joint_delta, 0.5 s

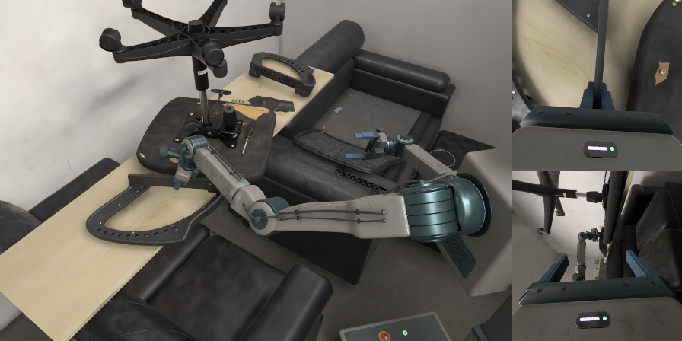R joints 37 -11 43 89 -79 -20, 691 99 870, 6 99 9, 17 8 -98, 110. L joints 42 42 46 14 -77 46, 635 778 854, 15 39 -91, 96 -29 3, 11. Torso joints 742. Camera -366 685 1865, 70 -13 -70, -19 -98 0

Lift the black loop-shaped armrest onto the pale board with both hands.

R500500501500500500501 L584494337461613395489
